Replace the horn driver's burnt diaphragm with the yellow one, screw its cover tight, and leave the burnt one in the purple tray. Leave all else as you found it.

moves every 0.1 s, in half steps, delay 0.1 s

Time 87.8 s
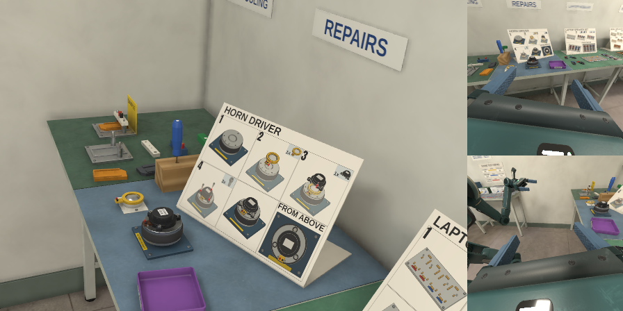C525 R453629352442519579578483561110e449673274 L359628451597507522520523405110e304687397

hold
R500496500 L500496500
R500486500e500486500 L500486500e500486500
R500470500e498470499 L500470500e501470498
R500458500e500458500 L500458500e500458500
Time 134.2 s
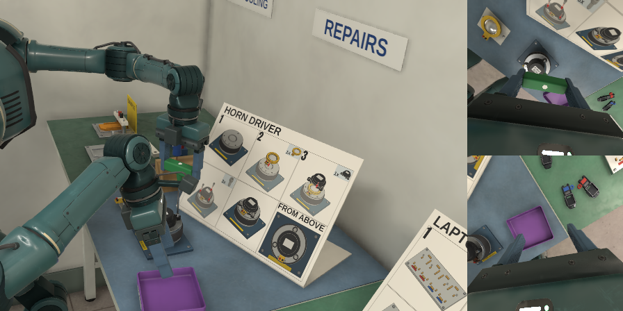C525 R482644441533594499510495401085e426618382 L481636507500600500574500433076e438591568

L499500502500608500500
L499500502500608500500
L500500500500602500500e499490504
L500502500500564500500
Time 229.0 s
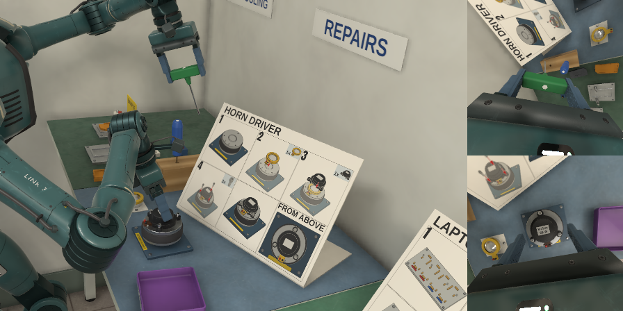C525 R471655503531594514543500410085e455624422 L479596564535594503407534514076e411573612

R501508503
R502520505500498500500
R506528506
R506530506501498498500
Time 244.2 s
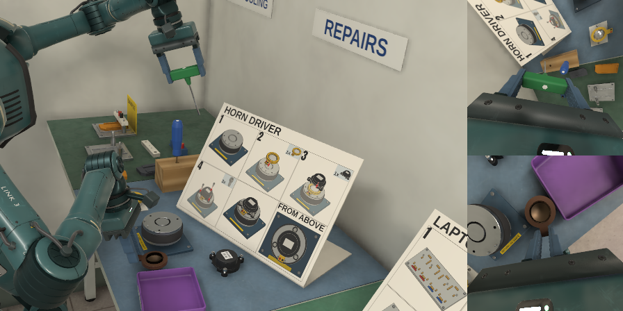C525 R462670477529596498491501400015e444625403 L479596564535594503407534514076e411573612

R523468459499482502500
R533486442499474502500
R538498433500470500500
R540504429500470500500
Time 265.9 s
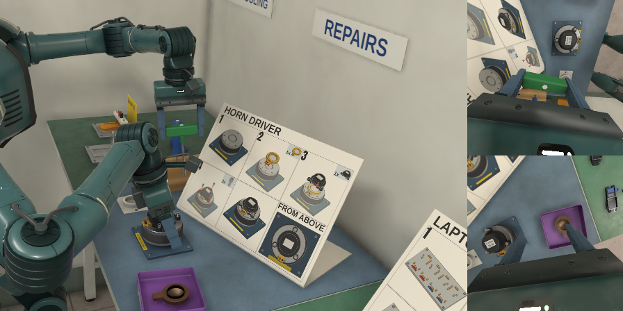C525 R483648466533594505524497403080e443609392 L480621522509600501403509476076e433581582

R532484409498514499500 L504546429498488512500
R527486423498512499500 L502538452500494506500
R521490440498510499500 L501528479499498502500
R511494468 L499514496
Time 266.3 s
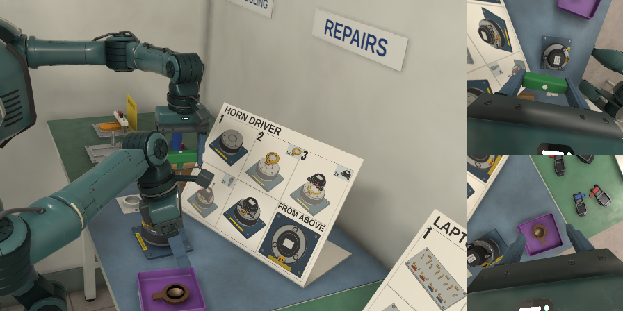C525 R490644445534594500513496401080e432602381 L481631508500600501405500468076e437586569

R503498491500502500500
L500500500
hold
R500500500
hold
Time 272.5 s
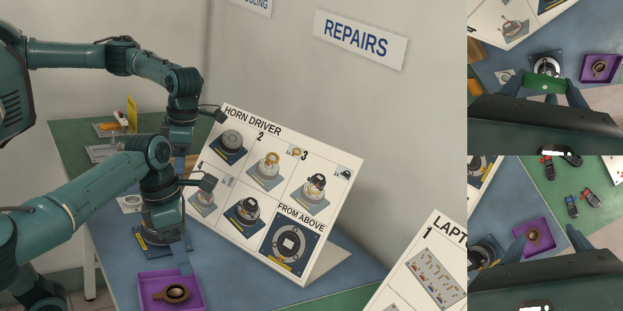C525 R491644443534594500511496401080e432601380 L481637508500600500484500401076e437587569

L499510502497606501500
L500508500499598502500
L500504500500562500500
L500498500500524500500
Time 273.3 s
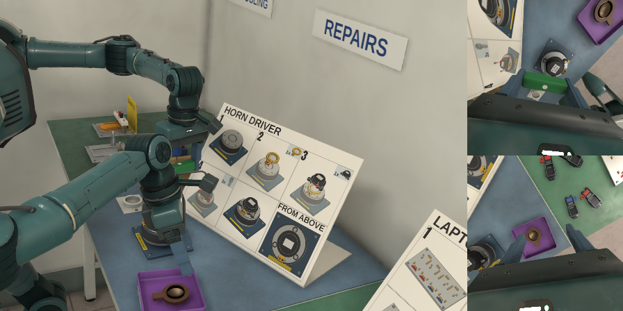C525 R491644443534594500511496401080e432601380 L481636508500600500436500423076e437587569

L500500500500396500500
L500500500500392500500
L500500500500392500500
L500500500500392500500e499498502
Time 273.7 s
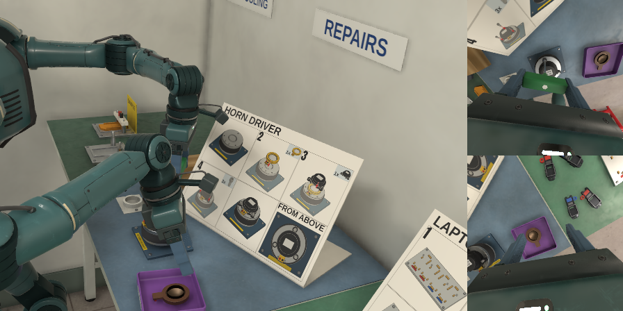C525 R491644443534594500511496401080e432601380 L481636508500600500509500400076e437587569

L500500500500392500500
L501500498500392500500
L501500498499392502500e501498496
L502500501499390502500
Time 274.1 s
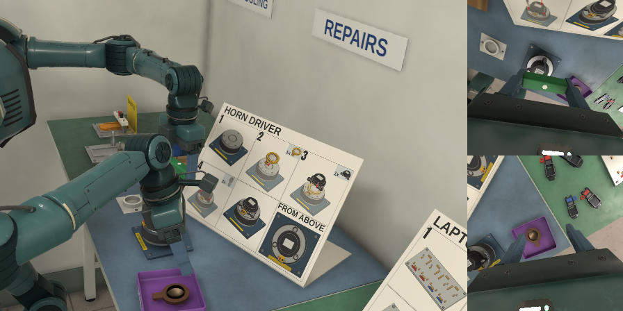C525 R491644443534594500511496401080e431601380 L481636507500600499571499430076e437587569

L502498501502390501500
Re502500501 L500500500502392501500e501496498
L501500498500392500500
L502500501500390500500
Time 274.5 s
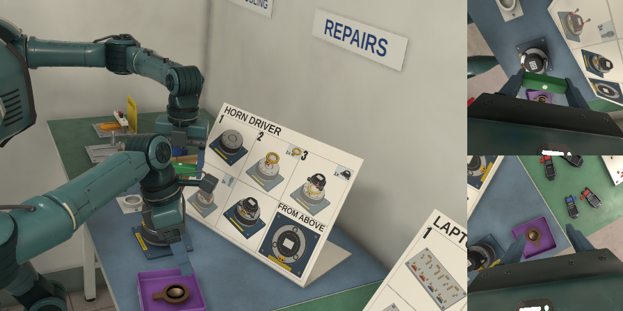C525 R491644443534594500511496401080e432601380 L481636507500600500599500513076e437586569

L501498503500392500500
L500500500500392500500e501494498
L500500500500392500500
L500498500500392500500
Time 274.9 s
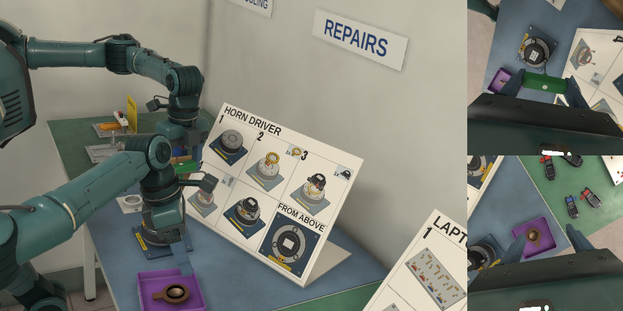C525 R491644443534594500511496401080e432601380 L481636508501600500567499574076e437586569

L499500502499392502500
L499500502499392502500e499498502
L499500502500390500500
L500500500500390500500
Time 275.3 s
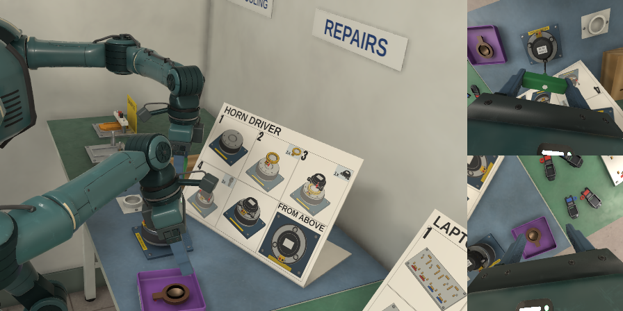C525 R491644443534594500511496401080e432601380 L481636508500600500483500598076e437586569

L500500500500392500500
L500498500500392500500e500494500
L497500501500392500500
L499500502500398500500
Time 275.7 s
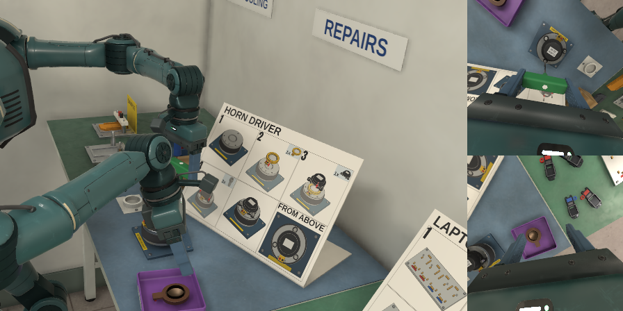C525 R491644443534594500511496401080e432601380 L481636508500600500417500556076e437586569

L500502500500436500500
L501504498500476500500
L498506499
L500506500
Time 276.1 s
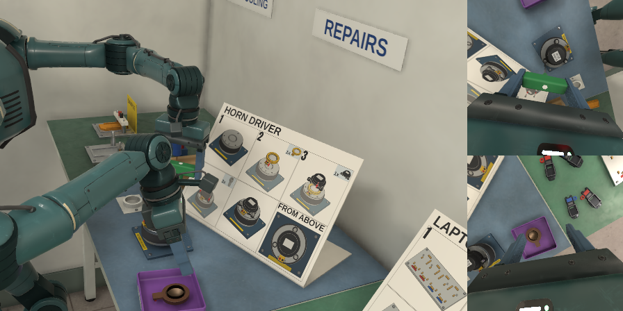C525 R491644443534594500511496401080e432601380 L481636508500600500405500530076e437587569

L500506500
hold
hold
L500506500500506500500
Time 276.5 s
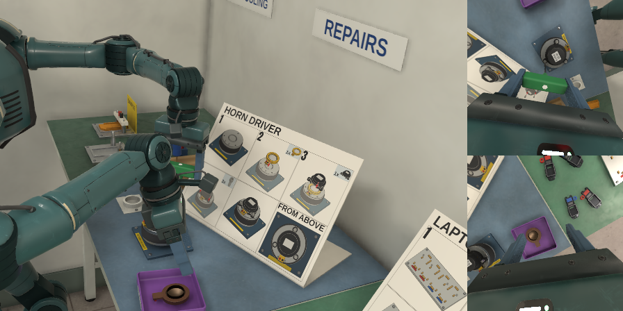C525 R491644443534594500511496401080e432601380 L481637508500600500405500530076e437587569

L500510500500520500500
L500510500500554500500
L502510501500588500500e499504502
L502510501500606500500e500498500
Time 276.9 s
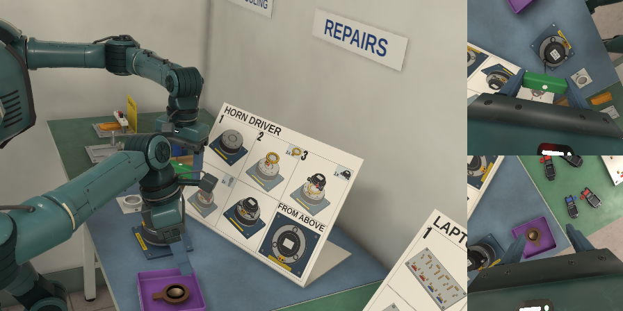C525 R491644443534594500511496401080e432601380 L481637508500600500422500562076e437587569

L503510499500608500500
L501510498500608500500
L501510498500608500500
L501510498500610500500e500504500
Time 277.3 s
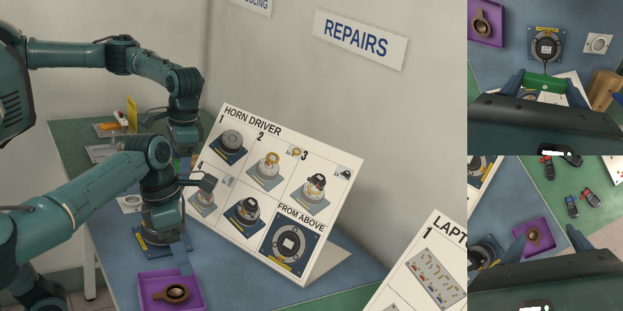C525 R491644443534594500511496401080e432601380 L481637508500600501489499599076e437587569

L501510498500610500500e500502500
L501510498498608499500e501504503
Re500498500 L500510500498608499500e499504502
L501510498500610500500e500502500
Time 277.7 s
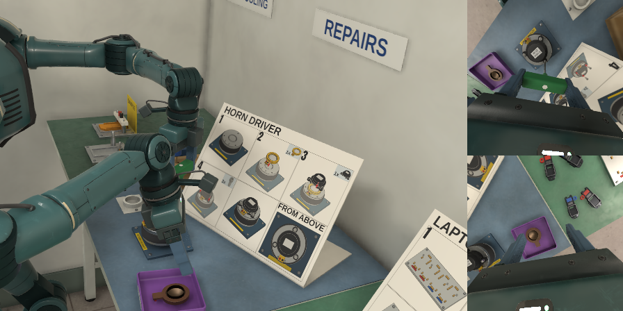C525 R491644443534594500511496401080e432600380 L481637508501600500563499577076e437587569

L501510498500610500500e500502500
L501510498500610500500
L500510500497610501500
L498510499497608501500
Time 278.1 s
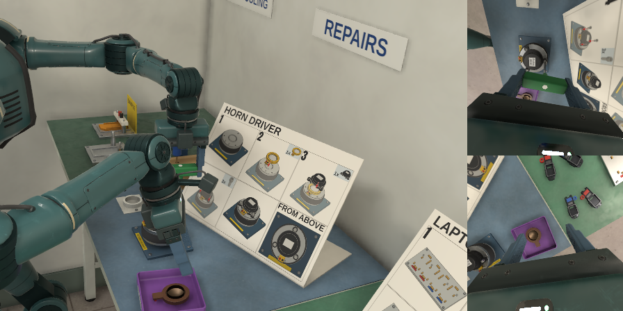C525 R491644443534594500511496401080e432601380 L481637508501600500600499508076e437587569

L498510499498608499500
L499510497500610500500e500502500
L499510497500610500500e501498498
L498510499499610502500e500502500
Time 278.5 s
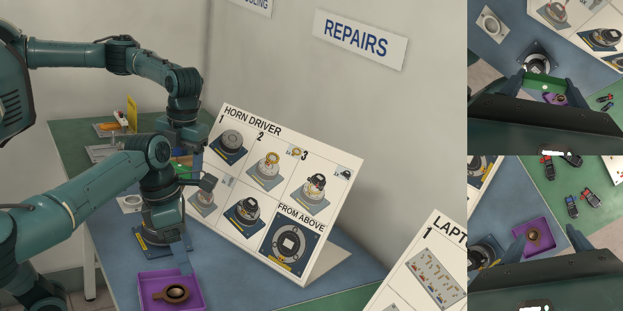C525 R491644443534594500511496401080e432600380 L481637508501600500576500435076e437586569

L498510499499610502500e499508502
L498510499499608502500e500508500
L498510499500608500500e499504502
L499510502499610502500e499504502
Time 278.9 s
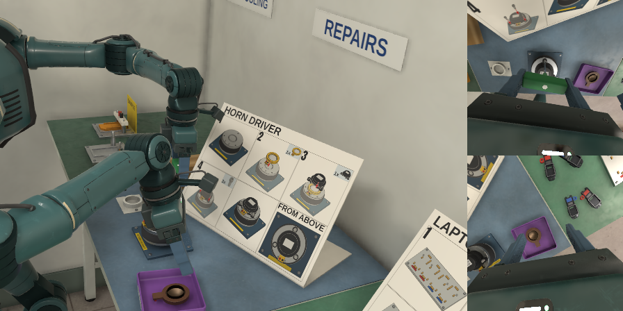C525 R491644443534594500511496401080e432601380 L481637508501600500507500400076e437587569

L499510502499610502500e499506504
L499510502499608502500e499504502
L499508502500602500500e499504504
L500504500500566500500e499504502
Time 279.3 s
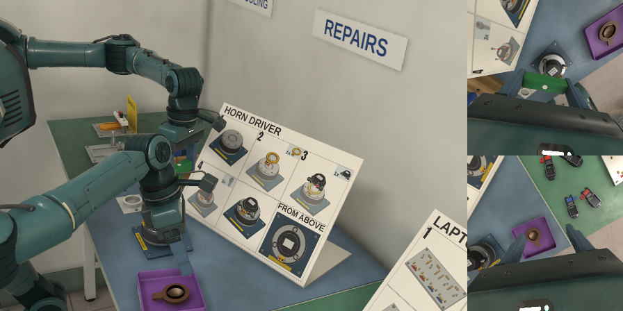C525 R491644443534594500511496401080e432601380 L481637508500600500442500419076e437587569

L500498500
L500496500499506502500
L500494500499494502500
L498494499500456500500
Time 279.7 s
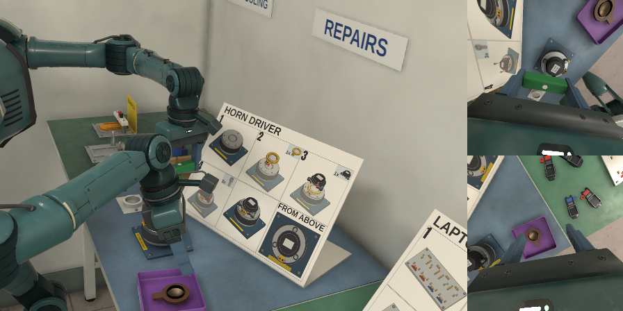C525 R491644443534594500511496401080e432600380 L481636508499600500428499430076e437587569

L498496499500414500500e499492502
L500500500500396500500
L501500498500392500500
L501500498502392501500
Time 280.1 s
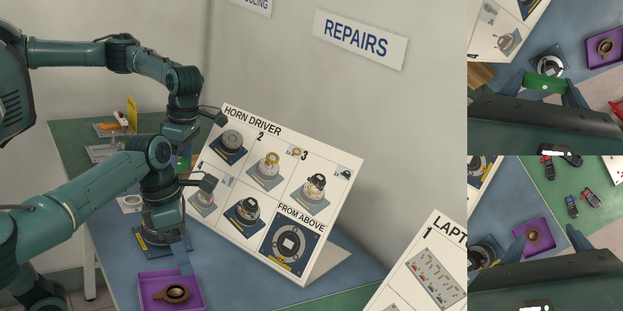C525 R491644443534594500511496401080e432601380 L481636508500600499490499400076e437586569

L501500498502392501500e498496499
L500500500500392500500
L500498500500390500500
L500498500500390500500
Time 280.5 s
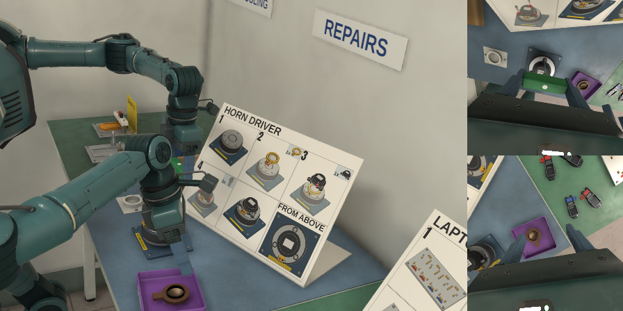C525 R491644443534594500511496401080e432601380 L481636508500600500565500424076e437586569

L501500498500392500500e501498498
L500500500500392500500
L502500501499392502500e501498498
L502502501499392502500
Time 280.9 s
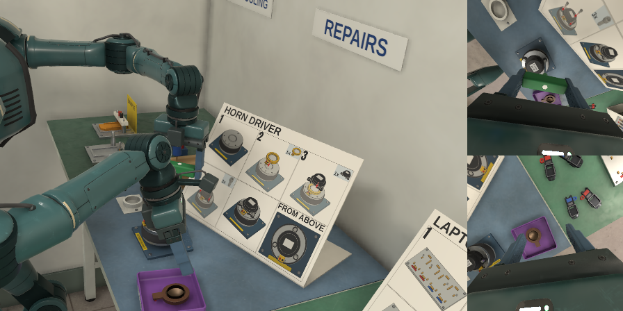C525 R491644443534594500511496401080e432600380 L481636508500600500600500494076e437586569

L500500500500392500500e500498500
L500500500500392500500
L502498501500392500500e501496498
L502500501500392500500
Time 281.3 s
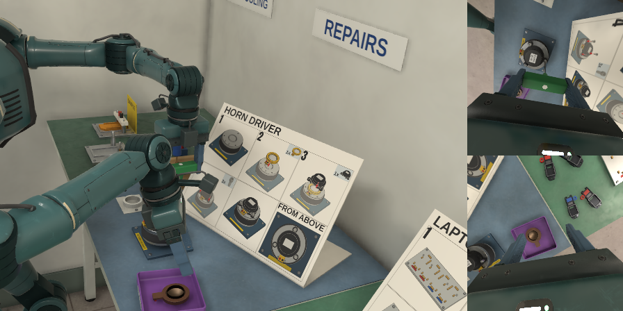C525 R491644443534594500511496401080e432600380 L481636508500600500574500568076e437586569

L500500500500390500500
L499500502499390502500e500494500
L499500502500392500500
L499498502500392500500
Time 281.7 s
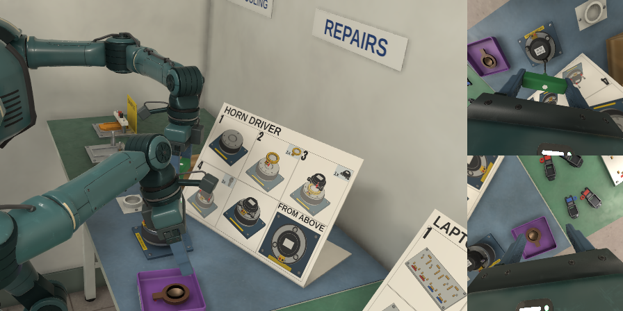C525 R491644443534594500511496401080e432601380 L481636508500600500502500600076e437585569

L498498499500392500500
L499500502500392500500
L500500500500392500500e500496500
L500500500499390502500
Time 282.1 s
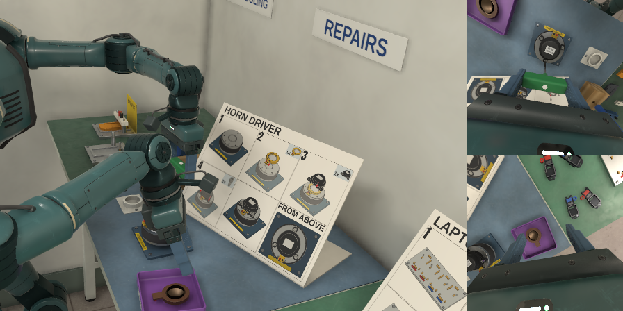C525 R491644443534594500511496401080e432601380 L481636508500600500430500571076e437586569

L498500499500398500500
L498502499500436500500
L500504500500476500500
L500506500
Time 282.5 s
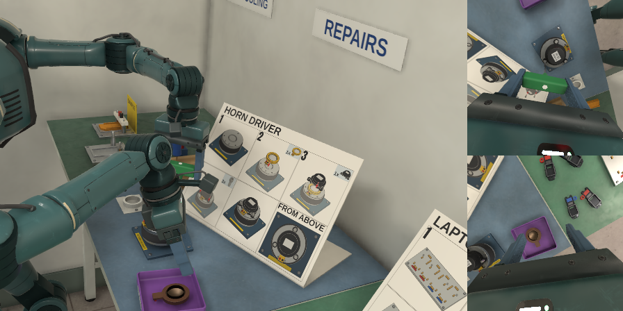C525 R491644443534594500511496401080e432600380 L481636508500600500404500529076e437586569

L500508500
hold
hold
L500506500500508500500
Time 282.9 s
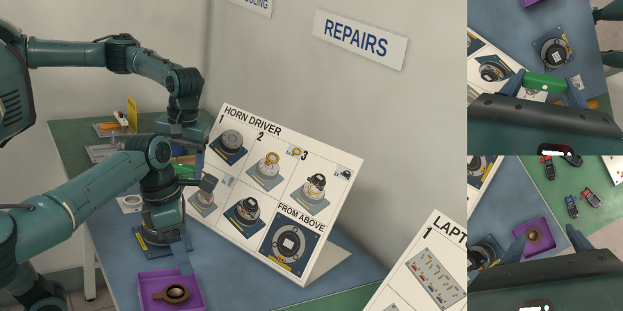C525 R491644443534594500511496401080e432600380 L481637508500600500404500529076e437586569

L500510500500520500500e500496500
L500512500500554500500
L500512500500588500500
L502510501500606500500
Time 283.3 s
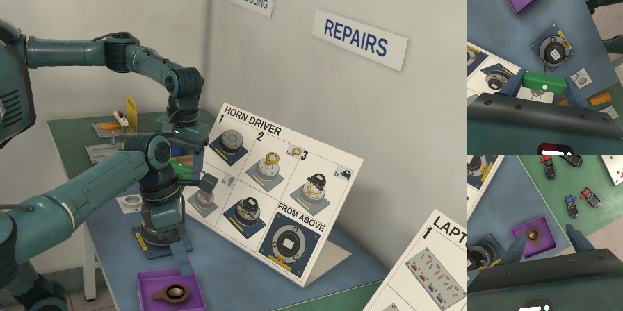C525 R491644443534594500511496401080e432601380 L481637508500600500416500554076e437585569

L502510501500610500500
L502510501500610500500e499500502
L501510498500610500500
L501510498500608500500
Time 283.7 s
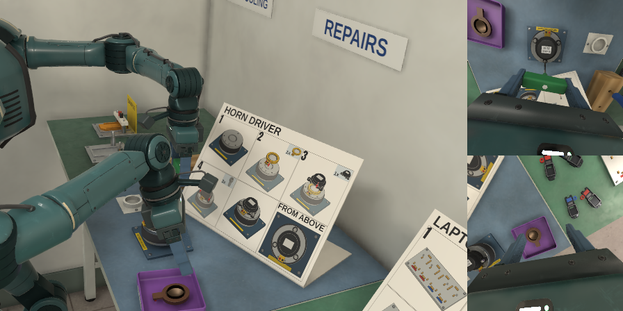C525 R491644443534594500511496401080e432601380 L481637508500600500489500599076e437586569

L501510498500610500500
L500510500500610500500
L500510500500610500500e499500504
L501510498499610502500e500502500
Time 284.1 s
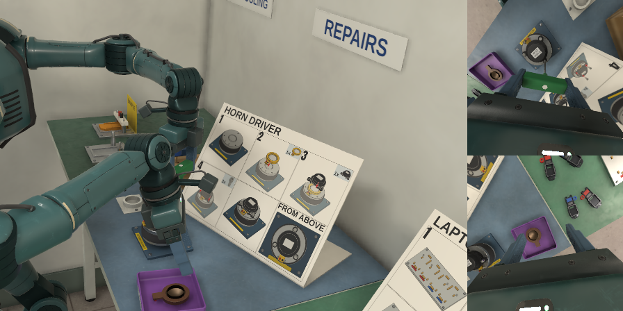C525 R491644443534594500511496401080e432601380 L481637508501600500563499577076e437586569

Re502494501 L501510498499610502500e500504500
L499510497500610500500e499506502
Re499510502 L498510499498610499500e497504503
L498510499497608501500
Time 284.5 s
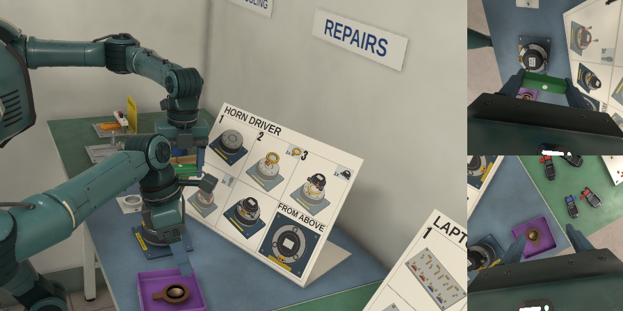C525 R491644443534594500511496401080e432600380 L481637508501600500600499509076e437586569

L498510499499610502500
L498510499500610500500
L498510499500610500500
Re500502500 L498510499499610502500e499502502
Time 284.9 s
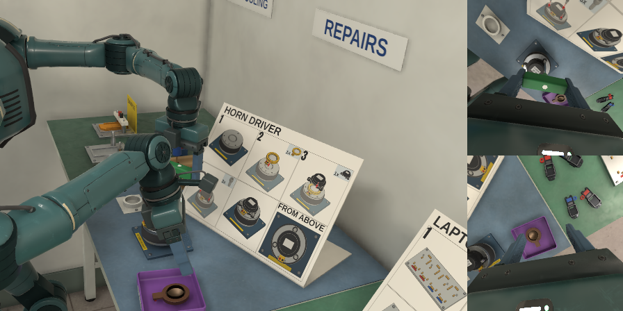C525 R491644443534594500511496401080e432601380 L481637508501600500582499442076e437587569

L498510499499610502500
L498510499499608502500
L497510501499608502500
L497510501499610502500e499502502
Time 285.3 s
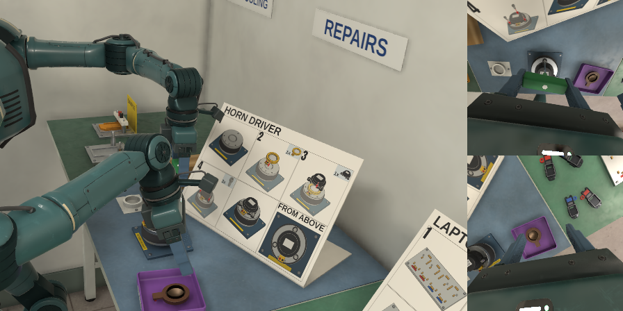C525 R491644443534594500511496401080e432601380 L481637508500600500507500400076e437587569

L499510502499610502500e499502502
L499510502499610502500e500502500
L500508500500602500500
L498504499500564500500
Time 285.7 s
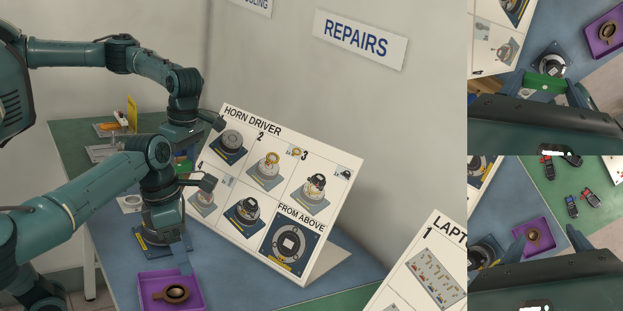C525 R491644443534594500511496401080e432601380 L481637508500600500435500424076e437586569

L500498500500526500500
L500496500
L500494500499494502500
L498494499500456500500
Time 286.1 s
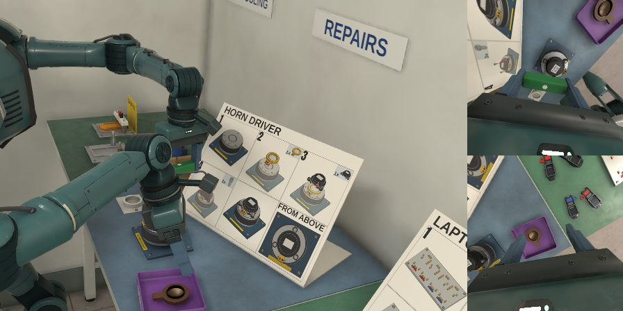C525 R491644443534594500511496401080e432601380 L481636508500600500428500431076e437586569

L498496499500416500500
L500500500500396500500e499496502
L500500500499392502500
L501500498502392501500
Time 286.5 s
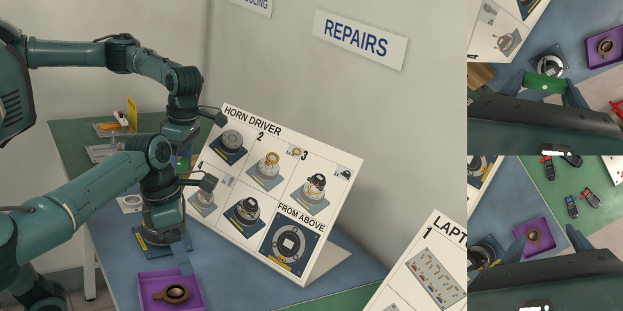C525 R491644443534594500511496401080e432601380 L481636508500600499479499402076e437586569

L500500500502390501500e501498496
L501500498500392500500
L500500500500392500500
L500500500500392500500e501494498
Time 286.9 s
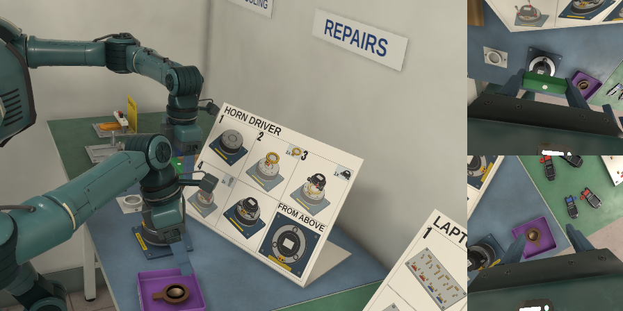C525 R491644443534594500511496401080e432601380 L481636508500600500556500417076e437586569

L501500498500392500500
L502498501500392500500
L500500500499390502500
L500500500499390502500e501494498
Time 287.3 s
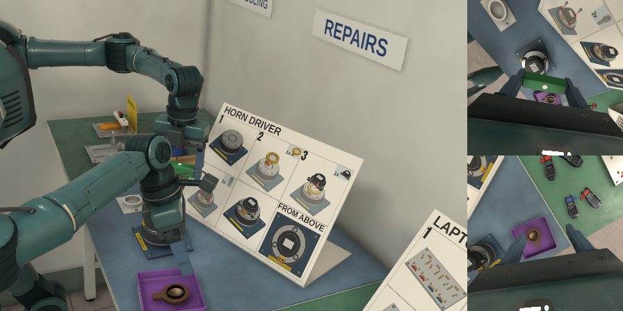C525 R491644443534594500511496401080e432602380 L481636508500600500600500494076e437586569

L500500500500392500500
L502498501500392500500
L500500500500392500500
L500500500502392501500e498496499
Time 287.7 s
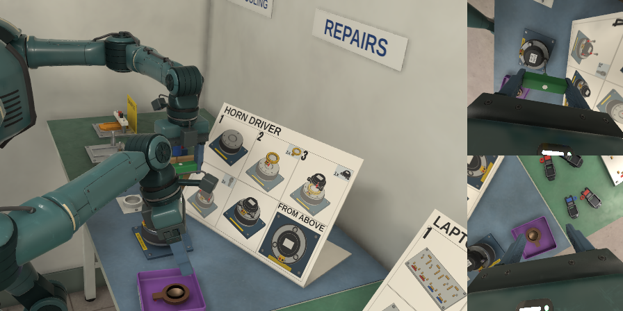C525 R491644443534594500511496401080e432601380 L481636508501600500574500568076e437585569

Re500498500 L500500500500392500500
L501500503500392500500
L501500503499390502500
L500500500499390502500
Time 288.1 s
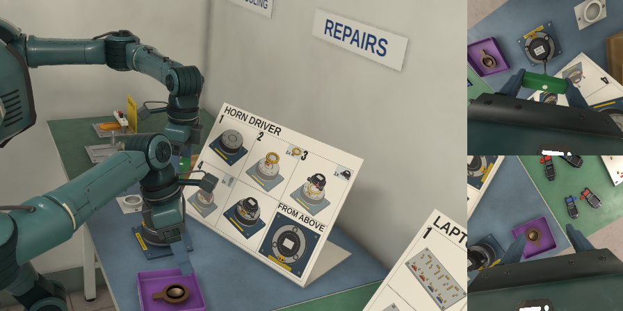C525 R491644443534594500511496401080e432601380 L481636508500600500502500600076e437585569

L498500499500392500500
L497500501500392500500e499492504
L499500502500392500500
L500498500500392500500
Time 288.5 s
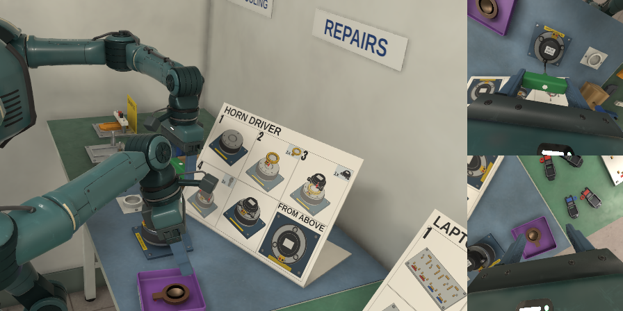C525 R491644443534594500511496401080e432601380 L481636508500600500430500571076e437584569

L500500500500398500500
L500502500500436500500
L500504500500476500500
L500504500
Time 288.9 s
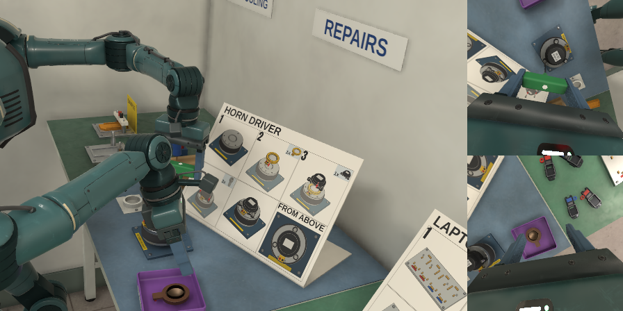C525 R491644443534594500511496401080e432601380 L481636508500600500404500530076e437585569

L500506500
hold
hold
L500506500500506500500
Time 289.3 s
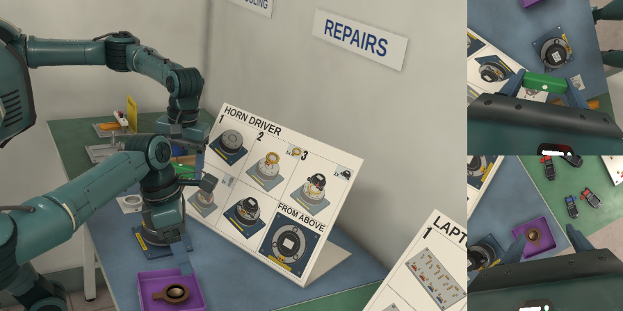C525 R491644443534594500511496401080e432601380 L481637508500600500404500530076e437585569

L500510500500520500500
L500510500500554500500
L500512500500588500500e500498500
L500512500500604500500
